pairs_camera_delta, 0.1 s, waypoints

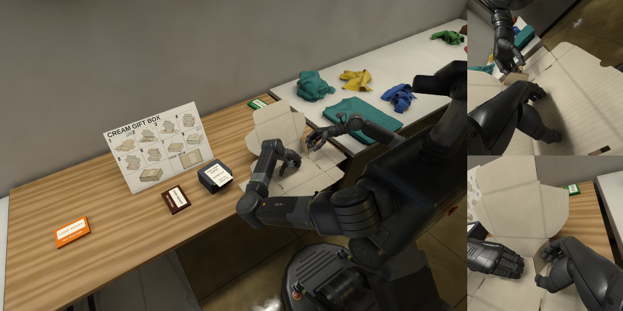R 377 -43 1231, -56 82 13, -48 -45 76, 36, tips 15 21 124, 21 72 125, 4 73 125, -13 73 121, -28 75 110. L 267 67 1209, 5 68 73, -86 40 -31, 84, tips 16 4 124, 21 -94 126, 4 -95 125, -12 -96 122, -27 -95 107. Base. Camera 943, -4 -69 -72

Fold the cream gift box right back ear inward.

R: position x=-14 y=+6 z=-2 rotation rx=+1.3 ry=-0.6 rz=+0.5 grip=-1 thumb thumb_x=+0 thumb_y=+0 thumb_z=+0 index index_x=-1 index_y=+0 index_z=+1 middle middle_x=+0 middle_y=+0 middle_z=+0 ring ring_x=+0 ring_y=+0 ring_z=+0 little little_x=+0 little_y=+1 little_z=+0 | L: position x=-1 y=+11 z=+7 rotation rx=+0.1 ry=+0.2 rz=+0.1 grip=-16 thumb thumb_x=-1 thumb_y=-9 thumb_z=+1 index index_x=+0 index_y=+2 index_z=+1 middle middle_x=+0 middle_y=+1 middle_z=+0 ring ring_x=+0 ring_y=+0 ring_z=+0 little little_x=-1 little_y=-2 little_z=-1 | base forward=+0 left=-1 turn_left=+0.0
